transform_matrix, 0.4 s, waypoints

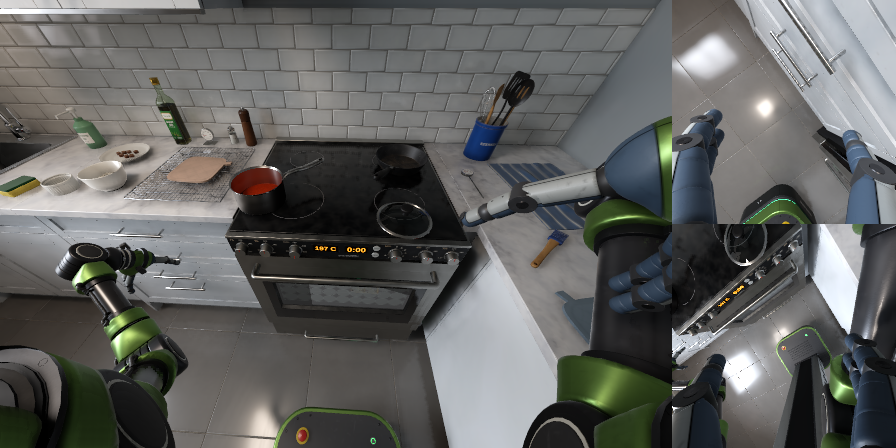R 266 -198 1254, 27 8 -96, -45 -87 -19, 126, tips 0 -75 146, 12 74 147, -12 74 147. L 521 674 745, 21 21 -96, 74 -67 1, 126, tips 0 75 145, 12 -74 147, -12 -74 147. Camera 115 5 1431, 71 4 -70, 5 -100 0
right matrix: 0.852 -0.451 0.268 0.266 -0.485 -0.871 0.076 -0.198 0.199 -0.195 -0.960 1.254; gripper: 0.126; thumb: 0.000 -0.075 0.146; index: 0.012 0.074 0.147; middle: -0.012 0.074 0.147
left matrix: 0.638 0.742 0.205 0.521 0.712 -0.670 0.211 0.674 0.294 0.011 -0.956 0.745; gripper: 0.126; thumb: 0.000 0.075 0.145; index: 0.012 -0.074 0.147; middle: -0.012 -0.074 0.147

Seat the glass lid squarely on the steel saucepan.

left matrix: 0.630 0.735 0.248 0.516 0.708 -0.676 0.203 0.668 0.317 0.048 -0.947 0.758; gripper: 0.110; thumb: 0.000 0.063 0.145; index: 0.012 -0.062 0.147; middle: -0.012 -0.062 0.147
